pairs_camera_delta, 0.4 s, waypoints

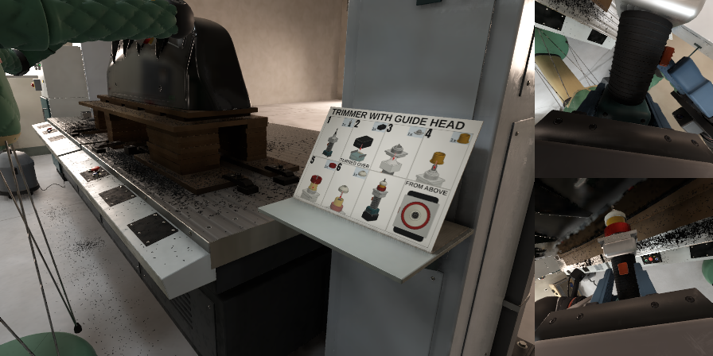R -598 -703 1463, -19 65 74, 44 73 -53, 36. L -661 -670 1431, 44 73 -53, 61 -67 -43, 64. Base. Camera 461, 0 -95 -30

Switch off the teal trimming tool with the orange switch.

R: position x=-2 y=+2 z=+3 rotation rx=+0.1 ry=+0.1 rz=+0.0 | L: position x=+0 y=-3 z=+0 rotation rx=+0.6 ry=-0.2 rz=-0.6 grip=-10 | base forward=+0 left=+0 turn_left=+0.0
